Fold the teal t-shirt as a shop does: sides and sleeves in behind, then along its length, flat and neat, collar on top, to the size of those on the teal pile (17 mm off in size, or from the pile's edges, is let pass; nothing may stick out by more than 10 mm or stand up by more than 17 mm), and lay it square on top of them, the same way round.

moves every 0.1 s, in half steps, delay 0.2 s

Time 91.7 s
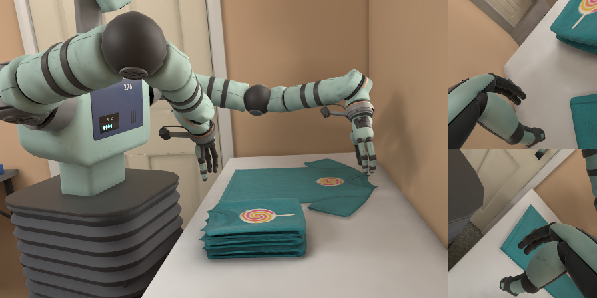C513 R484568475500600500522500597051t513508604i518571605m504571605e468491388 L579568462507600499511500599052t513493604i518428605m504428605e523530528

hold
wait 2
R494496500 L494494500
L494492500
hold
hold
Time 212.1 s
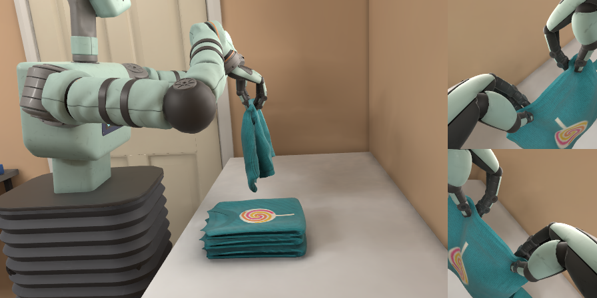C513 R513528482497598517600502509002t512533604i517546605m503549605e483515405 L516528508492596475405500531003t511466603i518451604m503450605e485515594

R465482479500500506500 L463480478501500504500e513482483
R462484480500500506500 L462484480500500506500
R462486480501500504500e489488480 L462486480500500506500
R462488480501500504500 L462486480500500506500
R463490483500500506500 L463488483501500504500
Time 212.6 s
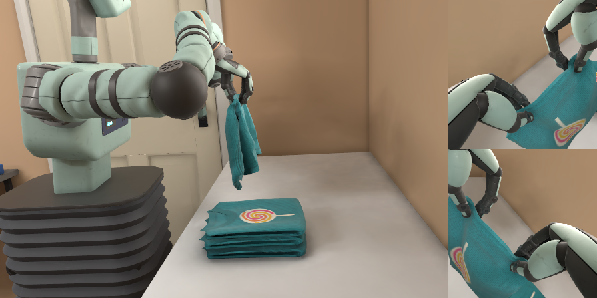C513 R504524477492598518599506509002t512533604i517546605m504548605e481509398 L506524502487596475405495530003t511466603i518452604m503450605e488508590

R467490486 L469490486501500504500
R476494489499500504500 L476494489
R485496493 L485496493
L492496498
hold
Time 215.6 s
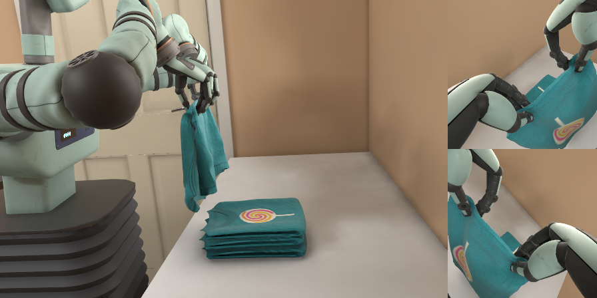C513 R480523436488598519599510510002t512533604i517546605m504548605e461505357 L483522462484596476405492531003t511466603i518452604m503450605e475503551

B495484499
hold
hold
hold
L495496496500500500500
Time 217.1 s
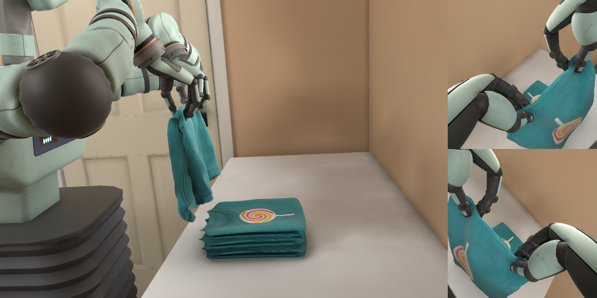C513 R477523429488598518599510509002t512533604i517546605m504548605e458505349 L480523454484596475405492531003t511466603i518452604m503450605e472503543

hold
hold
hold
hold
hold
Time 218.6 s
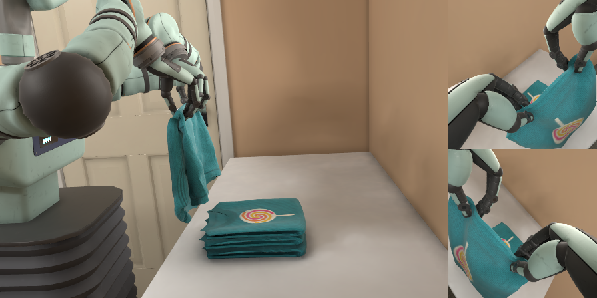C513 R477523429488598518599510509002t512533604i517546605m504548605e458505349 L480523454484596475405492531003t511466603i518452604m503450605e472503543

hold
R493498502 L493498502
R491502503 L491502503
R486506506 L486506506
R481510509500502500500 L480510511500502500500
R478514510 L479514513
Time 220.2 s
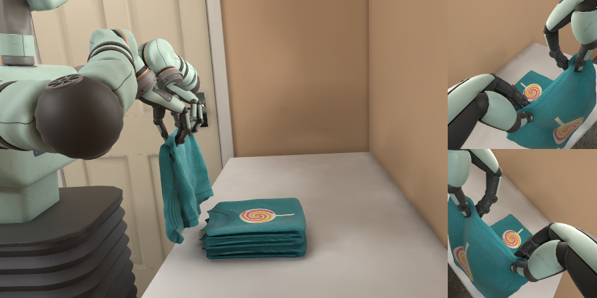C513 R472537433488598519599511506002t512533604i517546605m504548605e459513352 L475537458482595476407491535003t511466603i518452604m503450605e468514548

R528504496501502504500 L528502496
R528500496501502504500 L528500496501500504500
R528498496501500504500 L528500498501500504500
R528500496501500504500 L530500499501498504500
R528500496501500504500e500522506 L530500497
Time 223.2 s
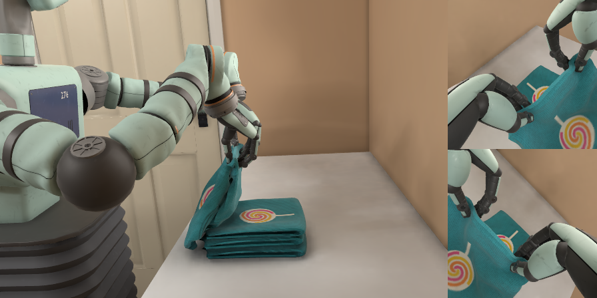C513 R501549429469593522595530506002t512532604i517546604m504548605e459529357 L505549454464591478410472534002t511466603i518452604m503450604e472526538

R507506498501500502500 L507504498501500502500
R511508497501500504500 L511508497501500504500
R516510494501500504500 L514510496501502504500t505472485
R518512495501500504500 L516512494501500504500
R516514496501500504500 L518512495500500506500
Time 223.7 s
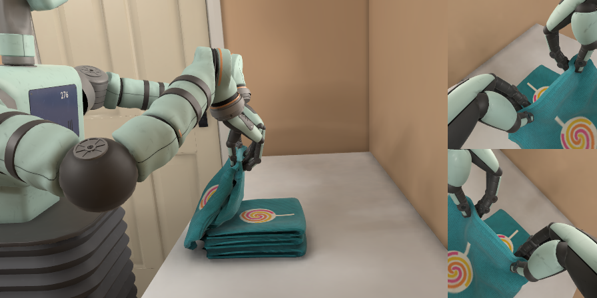C513 R504552428466591522594534506002t512532604i517546604m504548605e459530359 L508552454461590479411469534003t511466603i518452604m503450604e473526535

R516514496501500504500 L518514497500500506500m501510496
R518514497500500506500 L518514497501500504500
R518514495500500506500 L516514496501500504500
R516512496501500504500 L516514496501500504500
R516514496501500504500 L516514496501500504500
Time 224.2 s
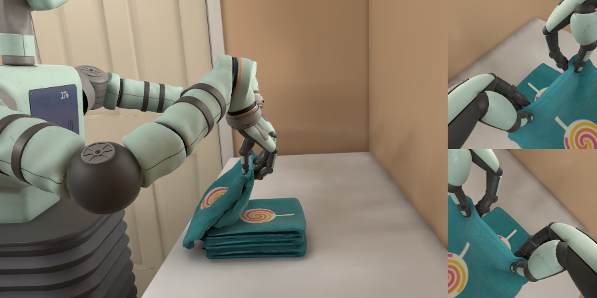C513 R510556427460589522592539507002t512532604i517546604m504548605e460532361 L513556452456587480413464534002t511466603i518452604m504450605e474528531

R518514497501500504500e502512520 L516514496501500504500
R516514496501500504500 L518514497501500504500
R516514496501500504500 L518514497501500504500
R516516496501500504500 L516514496501500504500
R516516496501500504500 L516514496501500504500
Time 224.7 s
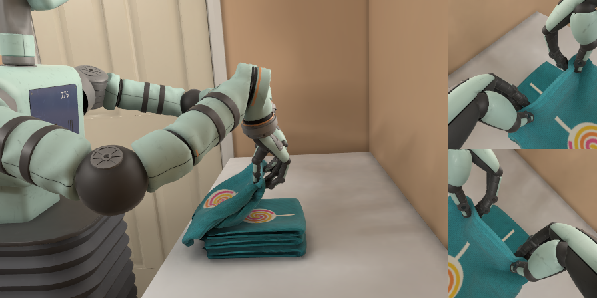C513 R515561426456587523590544507002t512532604i517546604m504548605e460534365 L518561452451585481415459534002t511466603i518452604m504450605e475529526

R516514496501500504500 L516514496501500504500
R516514496501500504500 L516516496501498504500
R513516498501502504500 L514516496501498504500
R513516498501502504500 L513516498501500504500
R514516496501500504500 L513516498501500504500
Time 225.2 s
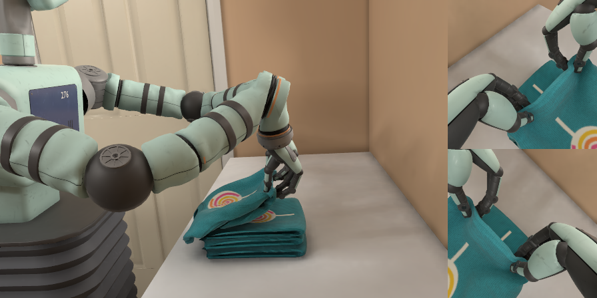C513 R520566426452584524587548507002t512532604i517546604m504548605e462535370 L523566450447583481417454533002t511466603i518452604m504450605e476530520

R514518496501500504500 L513516498501500504500
R511518497501500504500 L513518498501500504500
R509516498501500504500 L511516499501500502500
R507512498499500504500 L507512498501500502500
R504508499 L504508499
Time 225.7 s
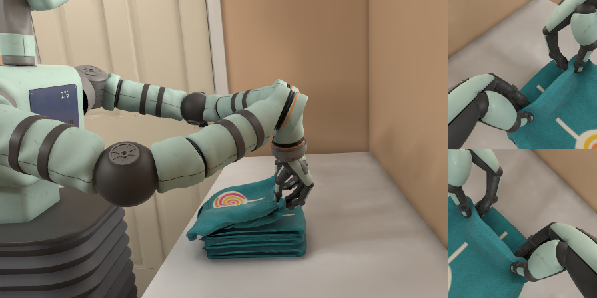C513 R524572425447581525585552508002t512532604i517546604m504548605e463535374 L527572450443580482420450533002t511466603i518452604m504450605e477531514

R502504499499500502500 L502504501
L499500502500500500500
hold
hold
hold
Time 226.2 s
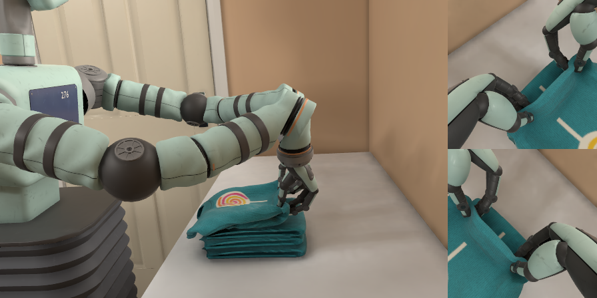C513 R525574425446581525584554507002t512532604i517546604m504548605e463534376 L528573450442579482420449533002t511466603i518452604m504450605e477531512

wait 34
Li498518491
hold
hold
Li496518492
hold
hold
Li497518491
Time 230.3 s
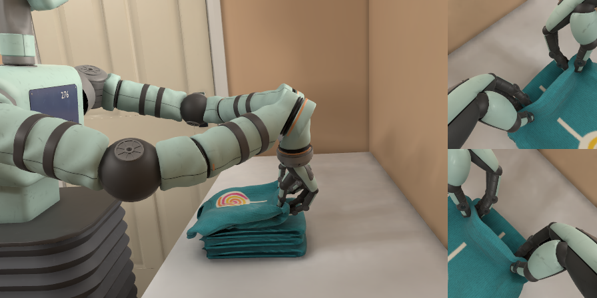C513 R525574425446581525584554507002t512532604i517546604m504548605e463534376 L528573450442579482420449533002t512466603i520453605m504450605e477531512

hold
Lt505471485
Lm500511495
hold
Lt505471484
Li496518491
hold
Ri500482491
R498498499501500498500t504525488i500485493m500492496 L498500499t504476488i497515493m501509496
R500500500501500496500t502512496i501494498m499497499 L498502499501498498500t502489496i497507497m501505498
R502502501499498496500t501498500i501504501m499503501 L500502500499498496500t501503500i497498500m500499500
R500500500499498496500m500502501 L499500502499498496500t501504501i496496501m500501500
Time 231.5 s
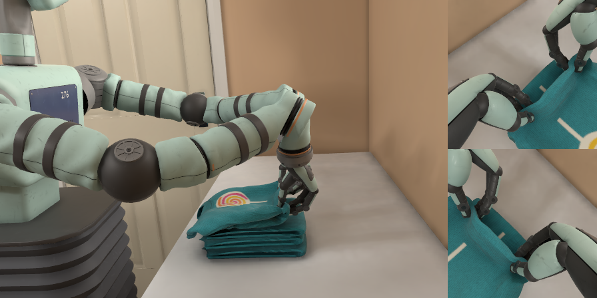C513 R525574425447581525585553508003t511532604i517546604m504548605e463535376 L529574450442580482420450533002t512467604i522454605m504450605e477531512

R500498500500500494500t501492500i500509501m500506500 L499498502499498496500t501509500i498492500m499495500
R502496501498500491500t501496500i500504500m500502500 L500498500500498492500t501505500i498497500m500499500
R502496499499498489500t501492500i500507500m500506500 L501496498499500489500t501508500i498493500m500494500
R501496498499498489500t500498500i500501500m500501500 L502496501498500491500t500502500i500499500m500498500
R500496500498500491500t500494500i500506500m500506500 L500496500498500491500t500506500i501494500m500493500
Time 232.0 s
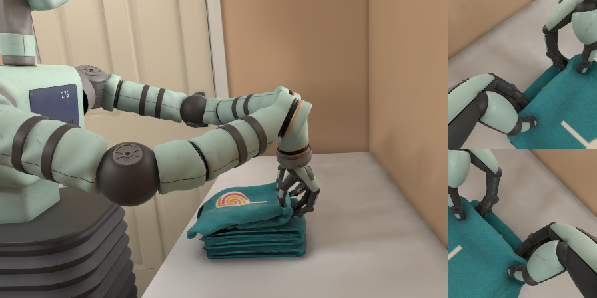C513 R527575425453585523588547508016t513525604i518554605m503553605e463536375 L530575450448583481416455532016t513475604i517446605m503447605e476532514

R502496501498500491500t500499500i500501500m500502500 L500496500499498489500t500501500i501499500m500498500
R500496500499500489500t500494500i500506500m500507500 L500496500499498489500t500506500i500494500m500494500
R498496499499500489500t500499500i500501500m500501500 L498496499498500491500t500501500i500499500m500499500
R498496499501500490500t500494500i500506500m500506500 L498496499498500491500t500506500i500494500m500494500
R498494499500498492500t500498500i500501500m500501500 L498494501498500491500t500501500i500499500m500499500
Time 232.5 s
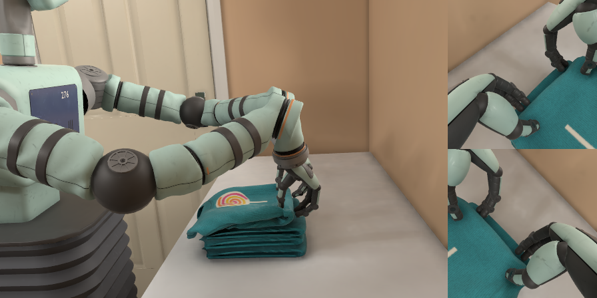C513 R528575424461589522592538508028t513520604i518560605m503560605e461537372 L531575450456587479413463532028t513481604i518440605m503440605e475534517

R498494499498498491500t500493500i500506500m500506500 L498494501499500489500t500506500i500494500m500494500
R498494501499500489500t500499500i500501500m500501500 L498492501499498489500t500501500i500499500m500499500
R498492499499500489500t500494500i500506500m500506500 L496492501498498491500t500506500i500494500m500494500
R498492499498498491500t500499500i500501500m500501500 L496492499498500491500t500501500i500499500m500499500
R498492499498498491500t500493500i500506500m500506500 L498492499499500489500t500506500i500494500m500494500
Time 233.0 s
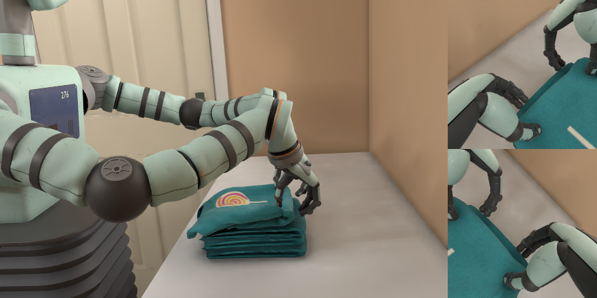C513 R528574424469593521595530509037t513515604i518564605m503564606e460539370 L531574450464591478409472531037t513485604i518436605m503435606e474535521

R498490499499500489500t500499500i500501500m500501500 L498490501499498489500t500501500i500499500m500499500
R498490501499500489500t500494500i500506500m500506500 L496490501498498491500t500507500i500494500m500494500
R496490501498500491500t500493500i500507500m500507500 L496492499498500491500t500507500i500494500m500494500
R496492501500500494500 L496494499500500494500t500507500i500494500
R498496499
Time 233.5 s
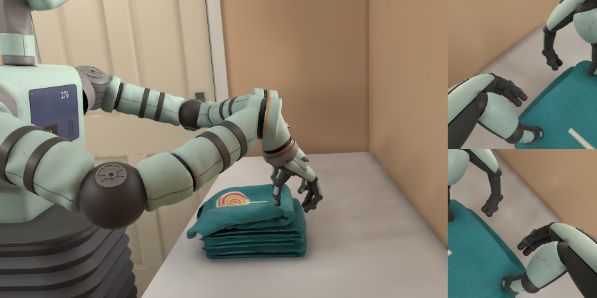C513 R529572424477595520597521509051t512508604i518571606m503571606e458540368 L531572450473593476407481531051t512492605i518429605m503429606e473536524

L498496501
hold
hold
L498496499
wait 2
R494496500 L496498501499500498500
R492496500499500496500 L494498500500500494500
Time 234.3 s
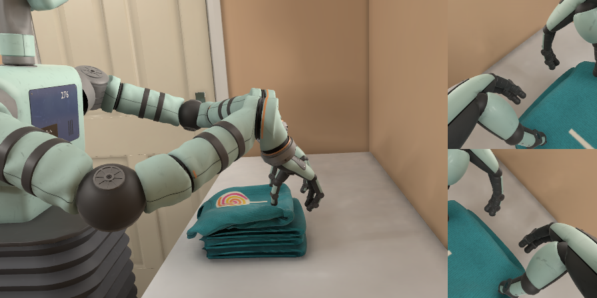C513 R529572424479596520598520509058t512504604i518575606m503575606e458541367 L531572450474594477407482531058t512496605i518426605m503426606e473536524

R491498502498498491500 L494496500500500492500
R489496501499498489500 L492496500499500489500
R487496500500500487500 L490500499498500487500
R489498501498500487500 L492502500498502485500
R491500502498500487500 L494502500498502485500
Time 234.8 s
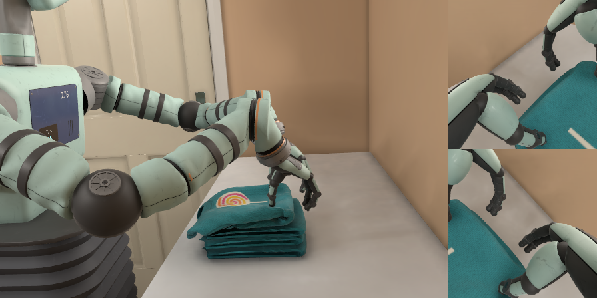C513 R527572424485597519599514509058t512504604i518575606m503575606e456543364 L530572450481595476405489531058t512496605i518426605m503426606e471539527

R494502500500500485500 L495504503498500485500
R496504501500500485500 L496504501498500485500
R494508500498500487500 L494504498500500487500
R494508500500500487500 L494506498499500489500
R496506501499500489500 L496506501499500489500
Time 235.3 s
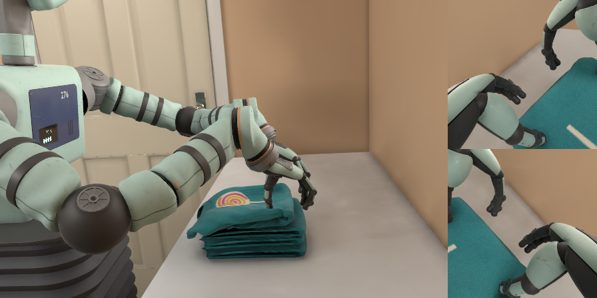C513 R526574425498598518600500509058t512504604i518575606m503575606e452547362 L530574450494597474405503532058t512496605i518426605m503426606e468543530

R498504501 L498502501
R498502501499500496500 L498500499499500496500
R498500499501500498500
R501498498 L500498500
R502498499 L502498501
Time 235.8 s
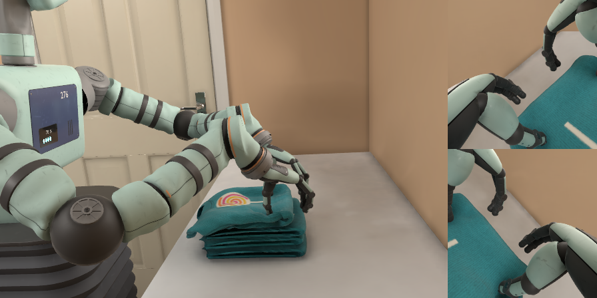C513 R526576425505598517599493509058t512504604i518575606m503575606e451549361 L529576450501596474406510531058t512496605i518426605m503426606e467545531

R504498499 L504498499
R506496500 L506496500
R506496500 L506496500
R504496499 L506496500
R504496499 L507496498
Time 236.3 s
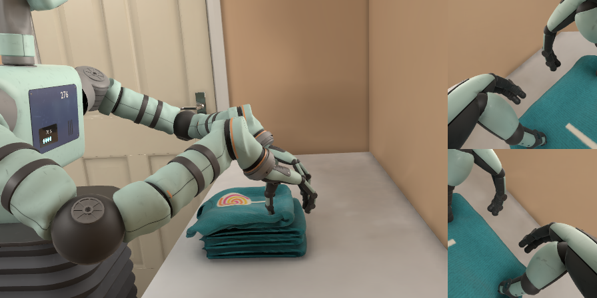C513 R527576425504598517599494509059t513504604i518575606m503575606e451549362 L531576450501597474406510531058t513496605i518426605m503426606e467544530

R506496500 L507496498
R506496500 L504498499
R504498499 L504498499
R502498499 L504496499
R502498499
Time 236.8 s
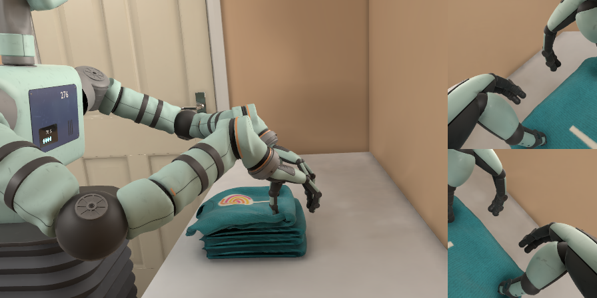C513 R530575425505598517599494509059t513504604i518575606m503575606e452548363 L533576449501597474406510531058t513496605i518426605m503426606e468544529

Rt500501501
hold
hold
hold
Rt500502500
L500498500
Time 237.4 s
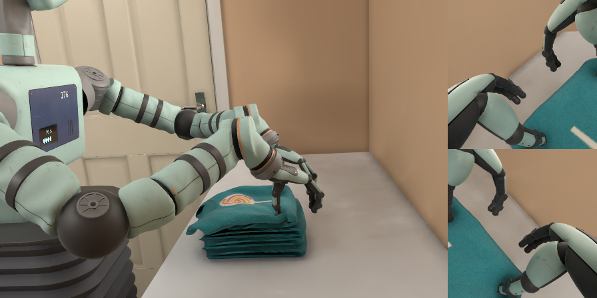C513 R530576424505598517599494509059t513504605i518575606m503575606e452548363 L534576449501597474406510531058t513496605i518426605m503426606e468544528

Rt500501499
R500498500 L500498500
R502498501 L502498499
R504498499 L502500499499500502500
R504498499 L504500499
R504496499 L506498500
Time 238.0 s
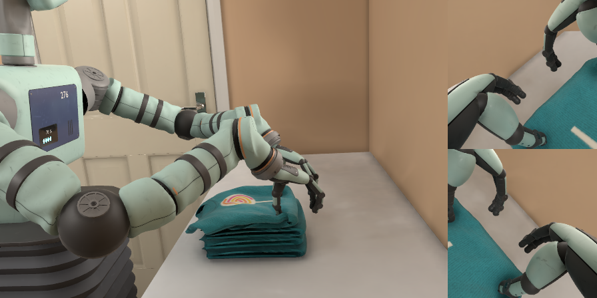C513 R531576424505598517599494509058t513504604i518575606m503575606e453548364 L535576449500596474406509532058t513496605i518426605m503426606e468544528

R504496499 L506498500502500501500
R506498500 L506498500
R506498500499500502500 L506496500499498502500t500499500
R507498498 L504496499
R507498498 L506498500
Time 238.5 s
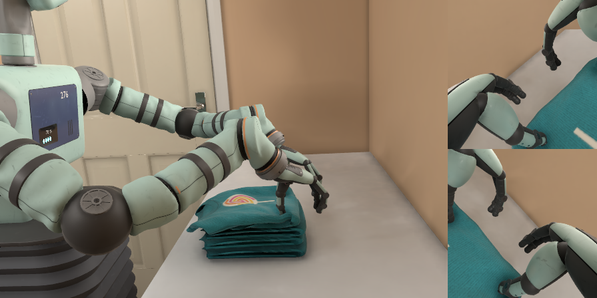C513 R533576424504598517599495509059t513504604i518575606m503575606e454547365 L537576449499597474405507531058t513496605i518426605m503426606e469543526

R506498500 L506498500
R506496500501500502500 L506498500501500502500
R504496499t500502501 L506498500
R504498499 L507498498
R504498499 L504496499
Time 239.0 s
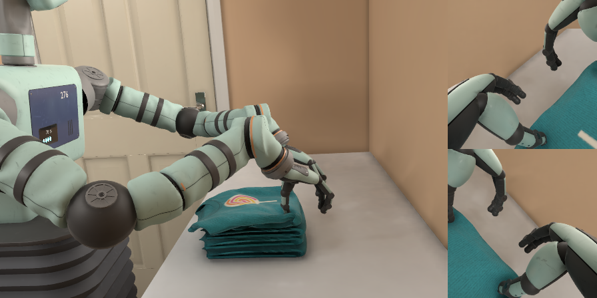C513 R535576424502598517599496509059t513504604i518575606m503575606e455546366 L539577449498597474405506531058t513496604i518426605m503426606e470542524

R502496499 L502496501
R500496500 L500496500
hold
hold
R498498499 Lt500499500
Rt499501500
Rt499501499
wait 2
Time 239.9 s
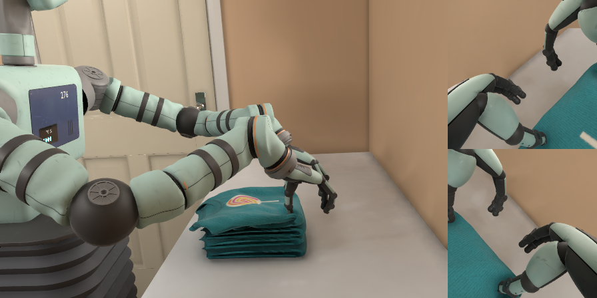C513 R536576424502598517599496509058t513504604i518575606m503575606e455545366 L540577449498597474405506531058t513496604i518426605m503426606e471541524

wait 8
Rt500501501
hold
hold
hold
R498494499 L498494499
R498490499t499501500 L498490499500502500500
R498486499499500502500 L498486499
R498482501 L498482501t500501500
R498480501500502500500 L496480501
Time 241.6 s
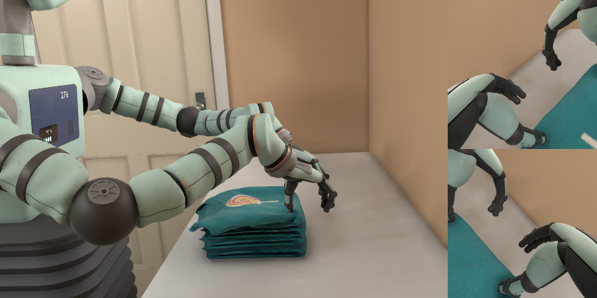C513 R536575424501599517600497509058t512504605i518575606m503575606e456544366 L540575448497597474405506532057t513496604i518426605m503426606e471541524

R496480501t501500500 L494482500
R490480499501500498500 L487484502
R485484500 L478484504499500498500
R483488501499500498500 L474488503
R482492503 L474494505
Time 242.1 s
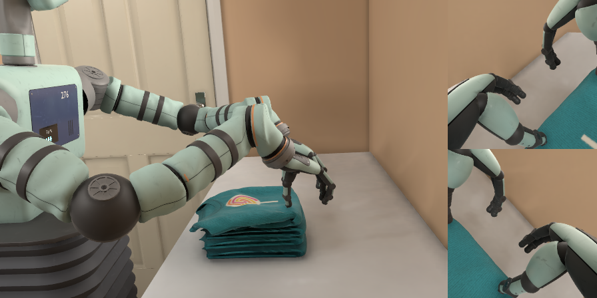C513 R535571424502598517600496509058t513505605i518575606m503575606e456544365 L538571449498597474405507532058t513496604i518426605m503426606e471540526

R483500501501500498500 L475500505501500498500
R483508501501500498500 L480508504
R487512500499500498500 L485514502501500498500
R494514500 L492514500
R498516499 L496514501
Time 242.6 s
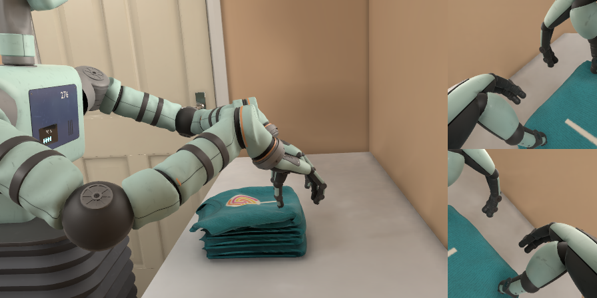C513 R531572424504599517599494509058t513505605i518575606m503575606e454546364 L533573450500597474405508531058t513496604i518426605m503426606e468543530

R498514499 L498514499
R498510499 L500508500
R498506499 L500504500
Lt500499500
R500498500 L500498500
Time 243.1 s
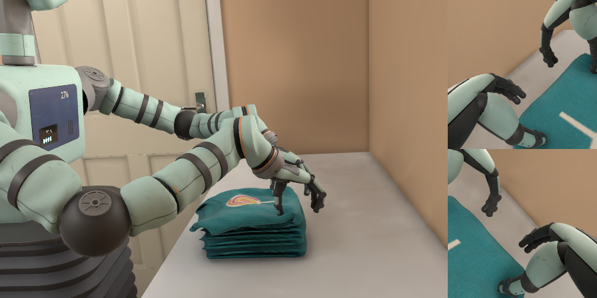C513 R531576424504599516599494509058t513504605i518575606m503575606e453548364 L533577450500597474405508531059t513497604i518426605m503426606e467544529

L502498499
R502496501 L505498497
R504496499502500501500t499499499 L509498498
R504498499 L508498500499500502500
R504498499499500502500 L509498498t500498500
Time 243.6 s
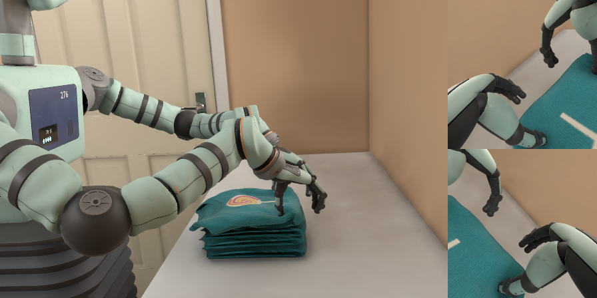C513 R532576424504598517599494509059t513504605i518575606m503575606e453547364 L534577450500597474405508531059t513497604i518426605m503426606e468544528

L509498498
R502496501t500501500 L508496500500500500500
R504498499 L508496500
R504498499501500502500 L509498498499500502500t499498500
R502498499t500502501 L509498498
